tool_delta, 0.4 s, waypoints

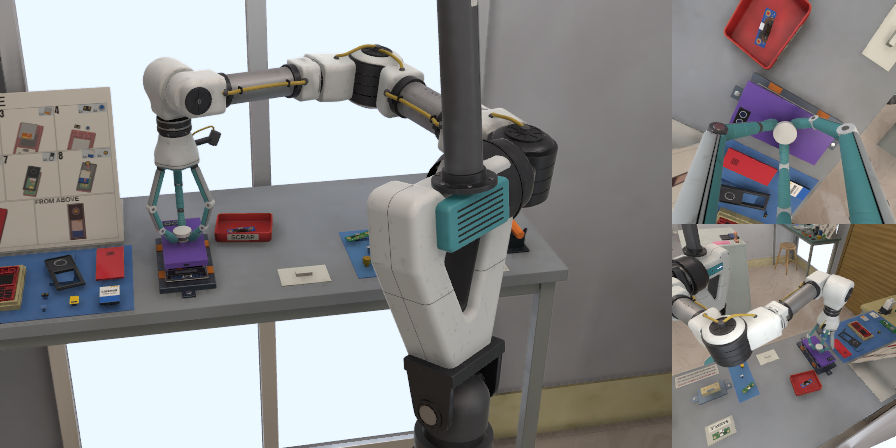R -277 840 1561, 0 100 1, 19 1 -98, 22, tips 0 -16 198, 15 9 198, -15 9 198. Base. Camera 901, 0 46 89, 100 0 0

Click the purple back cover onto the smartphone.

R499509508499500500485t500510496i488493495m512492495 B500500500
